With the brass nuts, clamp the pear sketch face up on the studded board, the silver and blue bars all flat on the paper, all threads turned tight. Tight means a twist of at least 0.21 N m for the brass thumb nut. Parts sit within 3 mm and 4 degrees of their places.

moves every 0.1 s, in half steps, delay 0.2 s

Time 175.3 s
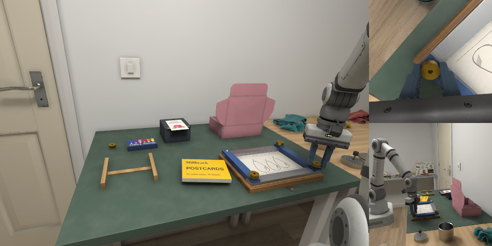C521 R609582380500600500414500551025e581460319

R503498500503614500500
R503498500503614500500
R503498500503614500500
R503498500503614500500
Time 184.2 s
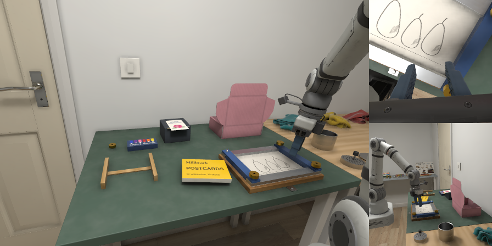C521 R589573386492599507567500574043e574458311

R386498526508488514503
R384498528507488512500
R384498528507488512500
R384500528507488512500
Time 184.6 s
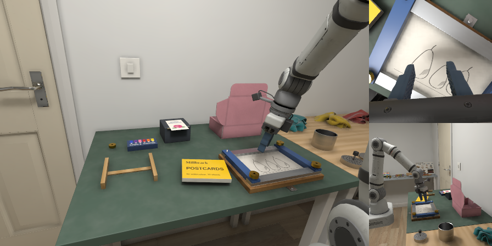C521 R565572391483598512561501579046e570458312

R386498526505488511500
R386498526505488511500
R386498526508490511504
R386500526507490512500
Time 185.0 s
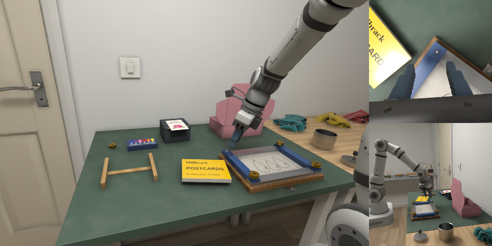C521 R544572396476596513554502584046e566459316

R384500525507492512500
R384502525507492512500
R385502522507492512500
R385502522507494512500
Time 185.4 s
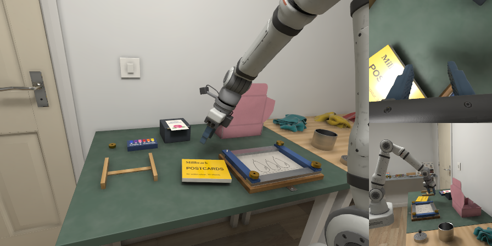C521 R517572402467593516548502588050e559461322

R385502522507494512500
R385502522507494512500
R386504524507494512500
R385504522507494512500
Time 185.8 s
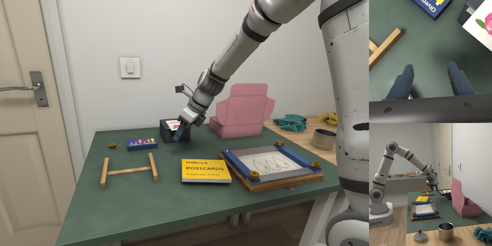C521 R493572407459589518543502590050e551464329

R383502523507496512500
R384502525508496514500
R386502524508498514500
R387500525508498514500
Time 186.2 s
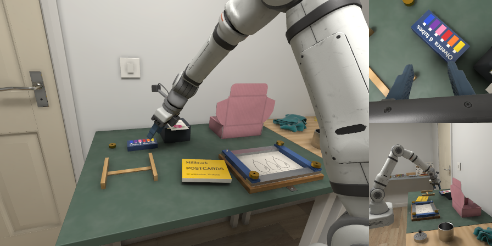C521 R469573411451585520540501592050e541470335

R387498525508498514500
R389500524508500514500
R397502521507500512500
R413508516505500511500
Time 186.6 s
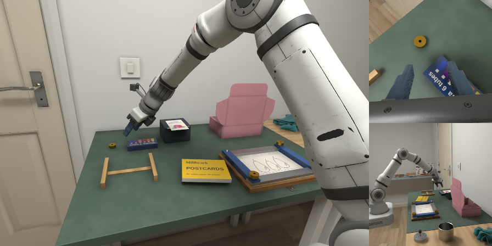C521 R445573416442578523538500593050e530477341

R433516514504500509500
R460524509
R480524507
R495514504500500503500
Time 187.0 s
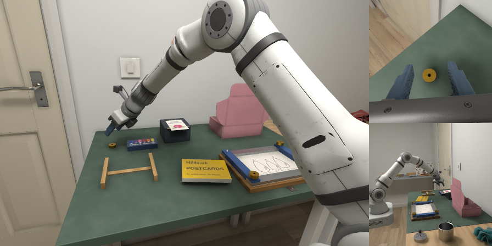C521 R428575420437574526538500593050e520486345

R498502501
hold
hold
R500516497
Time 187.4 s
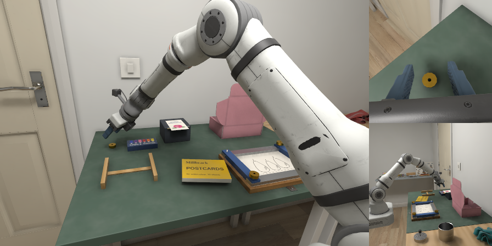C521 R427578420436573526538500593050e518488346

R502532496
R501546494
R501546494
R500542497
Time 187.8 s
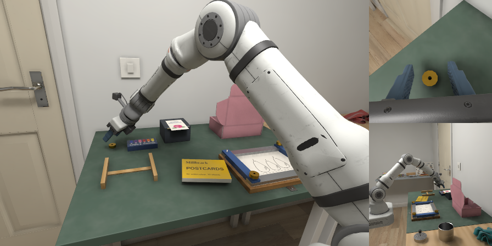C521 R427582420436573526538500593050e517489347

R500532500
R500516500
hold
hold
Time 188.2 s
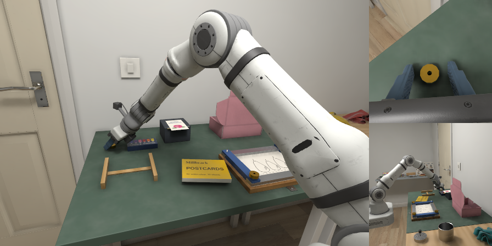C521 R427590419436573526538500593050e515493349

R500500500500500500460
R500500500500500500460
R500500500500500500460
R500500500500500500460
R500500500500500500466
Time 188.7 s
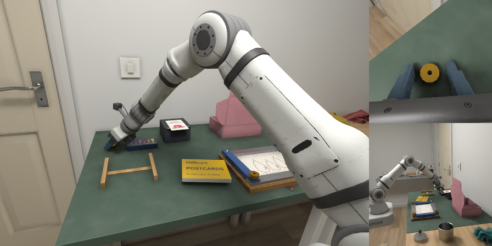C521 R427591419436573526538500593043e515493349

hold
hold
hold
R502480499502500499500
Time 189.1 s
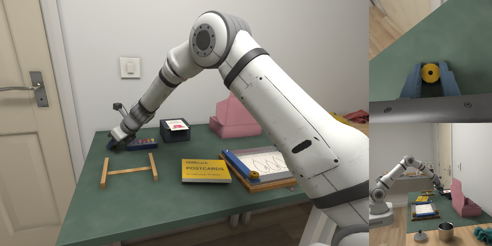C521 R427591419436573526538500593025e515493349

R506462495503494498500
R525450484508476494500
R548452475513454488500
R570456467513438488500
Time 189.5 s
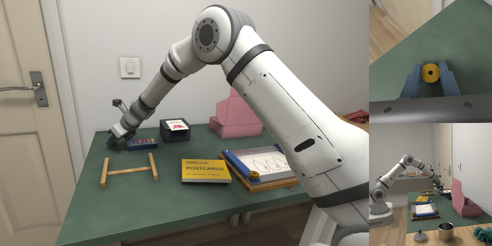C521 R428586418436573525535498594025e516491348

R584460463509432491500
R593462472497434500500
R597464476488438504500
R596474475491434501500
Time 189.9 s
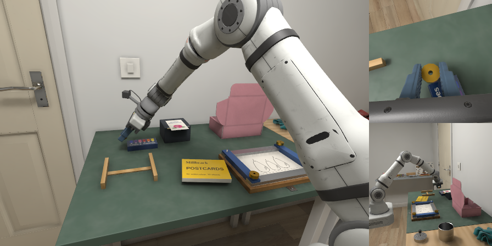C521 R443577411435576503491489599025e526483347

R592486470502430496500
R583502464514426492500
R573512464520424490500
R567518466525424490500
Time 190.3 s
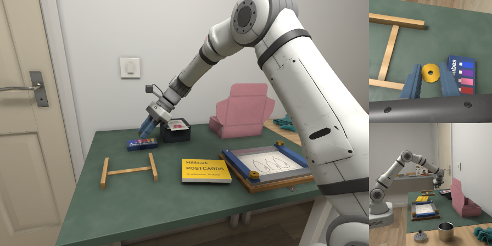C521 R462572406442576471446491584025e535483352

R562520470526424488500
R560518474528424487500
R558516478526424488500
R558514485523422488500
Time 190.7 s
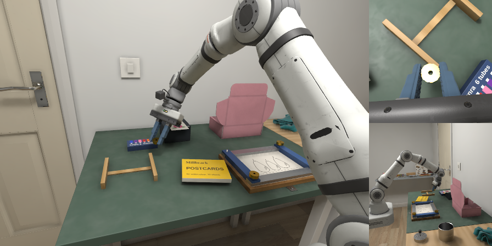C521 R476576399468586461410485541025e535482351

R556510492521422487500
R552506494518424487500
R553504498517424485500
R550500503515422484500
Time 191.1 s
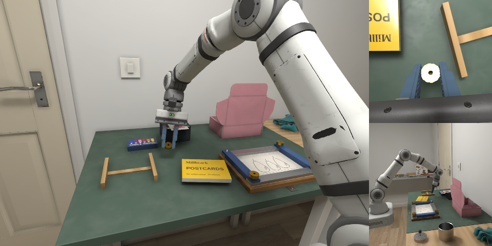C521 R488579396496594466402490484025e534480348

R548496507513422483500
R545490511510424483500
R543488515507426480500
R540486518506426478500
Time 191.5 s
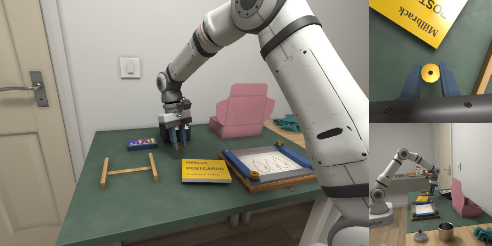C521 R499578397522596481426504433025e533477343

R537482520505424476500
R534478522504426475500
R531478522502428472500
R531478522502428469500
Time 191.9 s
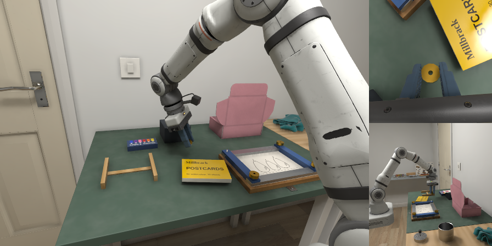C521 R508575401542591503473515405025e532475338

R530478520502428469500
R533482515502430469500
R542490507503432470500
R559504489503436478500
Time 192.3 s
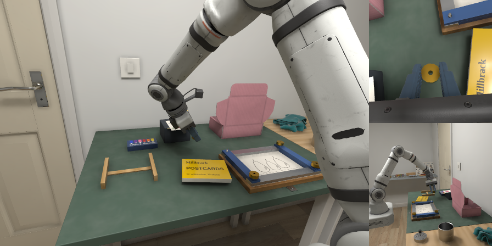C521 R514571406553580529529516405025e533471333

R576516472501440484500
R582516463497442490500
R576510462494442492500
R558504468491444491500
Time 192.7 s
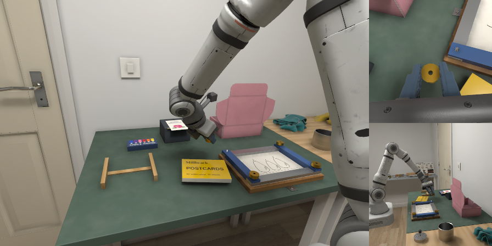C521 R528573402545571554570509429025e541465324

R540504476493452490500
R521514487494468492500
R509522496496484495500
R502518499
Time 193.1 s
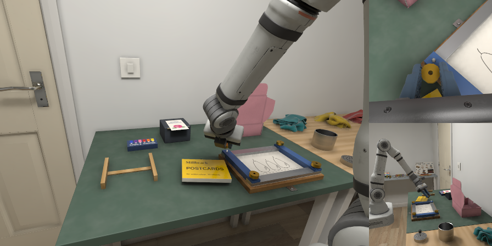C521 R539574396527572564592501460025e554459312

hold
hold
hold
hold
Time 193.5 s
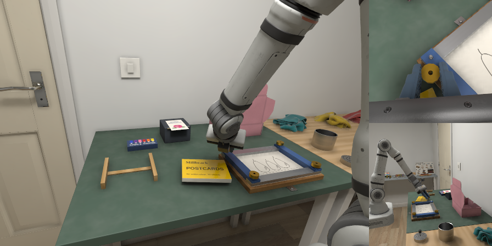C521 R539577396525573564593500464025e554459313

R505500511
R511502522
R512504531
R511504532
R512502526
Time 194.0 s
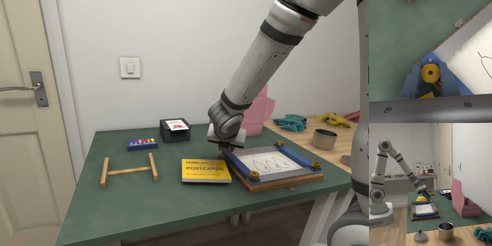C521 R540577398525573564593500464025e554459315

R510502520
R505504511
R500506503
R499506498
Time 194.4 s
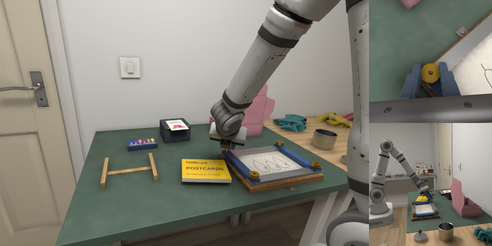C521 R543578404525573564593500464025e554460319

R500506500
R500508500
R500508500
hold
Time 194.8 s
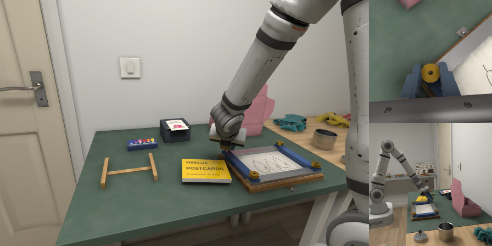C521 R543579404525573564593500464025e553461320

hold
hold
R501500502500500500515
hold
hold
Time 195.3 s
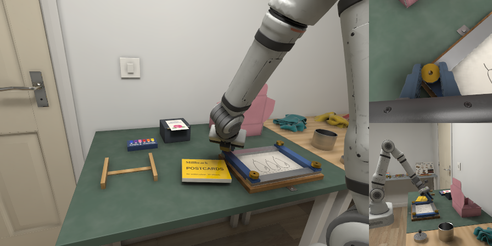C521 R543580404525573564593500464025e553461321

hold
R500500500
hold
R500502500496500501500
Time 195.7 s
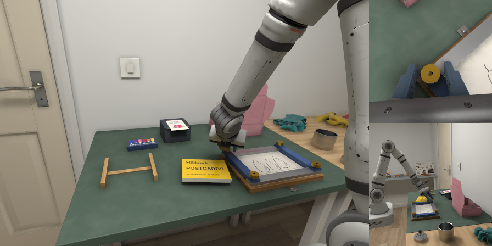C521 R543580404525573564593500464040e553461321

R502502499490500503500
R502502499485500506500
R500500500479500508500
R499500498475500510500
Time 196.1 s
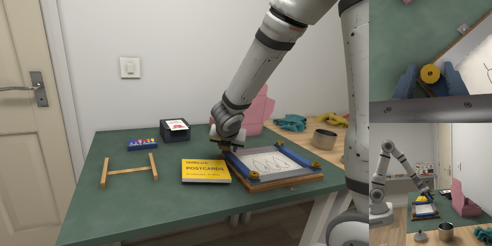C521 R543581404524576560593499464040e553461321

R499502498474500512500
R500502497471500511500
R500502500468500511500
R499502498465500513500
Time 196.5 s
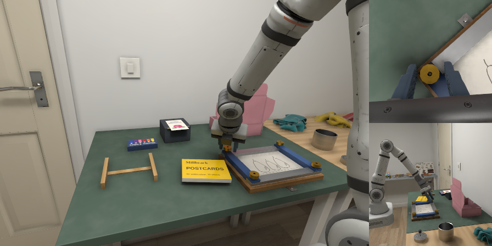C521 R543581404518587545593500464040e556461321

R499502496461500514500
R498502494461498514500
R498502494463498514500
R498502494471500511500
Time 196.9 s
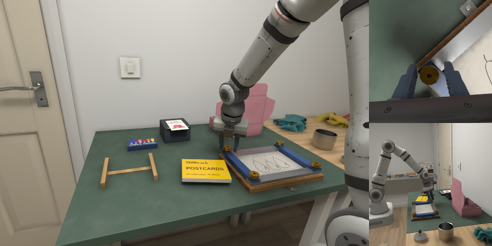C521 R543582403509597520593499464040e557462325

R498500497479500508500
R499498498486500505500
hold
hold
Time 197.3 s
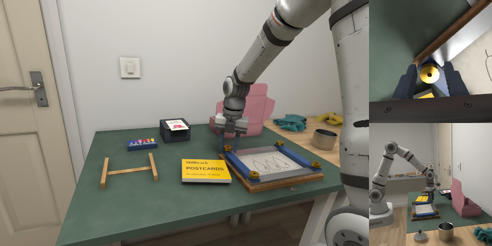C521 R542582402501600501593499464040e558464332

hold
R499500498500500500476
R498500497500504500500
R498500497500522500500
R499500498501544502500
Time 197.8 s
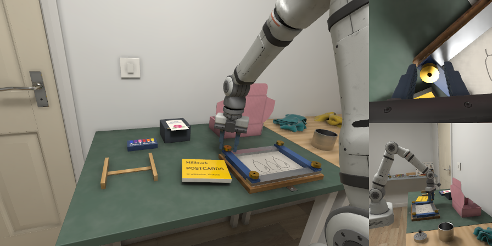C521 R542582402501600500593499464040e558465332

R502500499501572502500
R502500499500594500500
R502500499500604500500
R500500500501606502500
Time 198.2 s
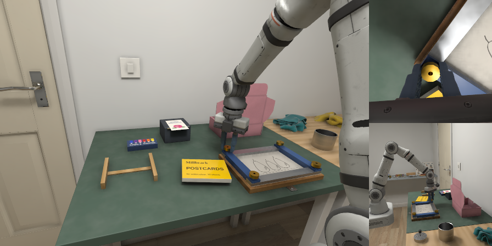C521 R541582402500600500578500438025e558465332

R500500500501606502500
R500500500501606502500
R500500500501606502500
R500500500501606502500
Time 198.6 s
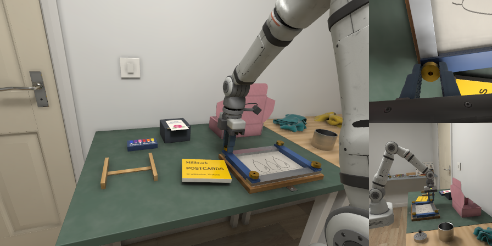C521 R542582402501600500513500401025e558465332

R500500500501606502500
R501500502501606502500
R501500502501606502500
R501500502501606502500
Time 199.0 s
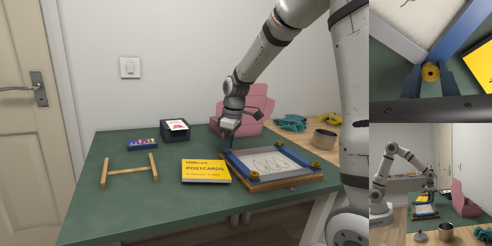C521 R542582401501600500440500420025e558465332

R501500502501606502500
R501500502503606500500
R501500502503606500500
R502500503501606502500
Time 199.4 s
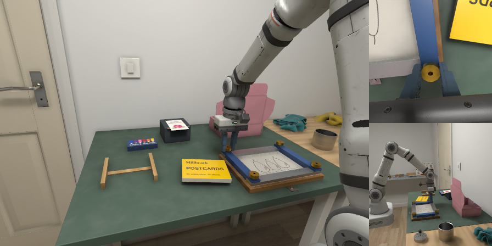C521 R541582401501600499401500485025e558465332

R502500503501606502500
R502498503503606500500
R504498502503606500500
R504498502503606500500
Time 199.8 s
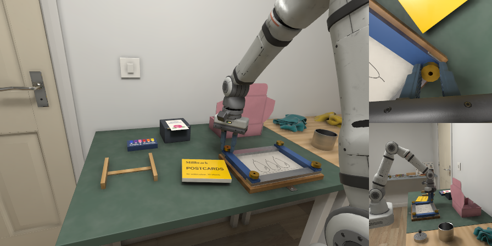C521 R541582401501600499419501558025e558465332

R504498502503608500500
R504498502503608500500
R503498500503606500500
R503498500503606500500
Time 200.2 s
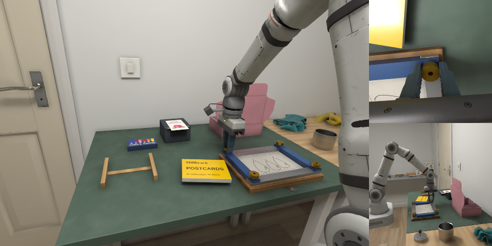C521 R541582402500600499483501599025e558465332

R504498499503606500500
R504498499503602500500
R504498499502586499500
R504498499500564500500
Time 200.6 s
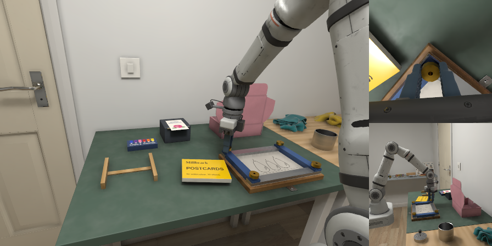C521 R541582402500600500557500582025e558465332

R503498498500534500500
hold
hold
R502500499500500500500
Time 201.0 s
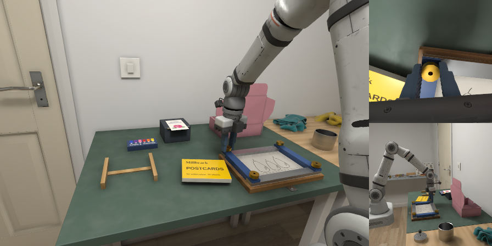C521 R541582402500600500588500547025e558465332

hold
hold
hold
R500500500500500500500
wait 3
R500500500500496500511
R502498499500478500500
R502498499500454500500
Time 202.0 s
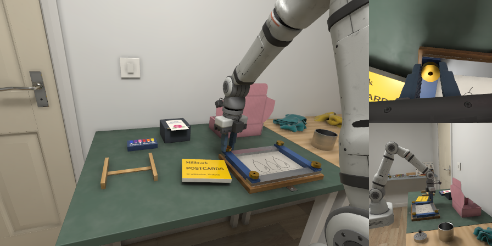C521 R541582402500600500589500546025e558465332

R502498499502424499500
R502500499500400497500
R500500500499390498500
R500500500499386498500
